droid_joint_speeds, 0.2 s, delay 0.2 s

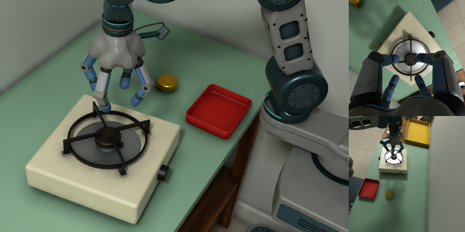R joints -4 -35 16 84 0 81 -60, 531 257 212, 0 0 -100, -16 99 0, 63, tips 0 -39 157, 44 0 158, 0 44 158, -44 0 158. Torso joints 532. Camera 62 938 912, 32 -67 -67, -85 -51 10

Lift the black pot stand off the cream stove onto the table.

[-0.05, 0.03, 0.20, -0.05, -0.02, -0.15, 0.00, 0.83, 0.000, 0.033, 0.000, -0.036, 0.000, 0.000, 0.000, -0.036, 0.000, 0.036, 0.000, 0.000, 0.000]
